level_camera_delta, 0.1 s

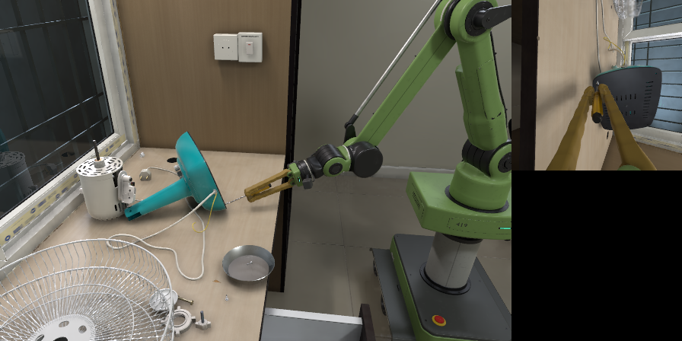R -15 558 918, -92 35 -17, -32 -93 -20, 8. Camera 606, 0 46 89, 100 0 0

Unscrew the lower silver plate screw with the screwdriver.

R498501499501500499492
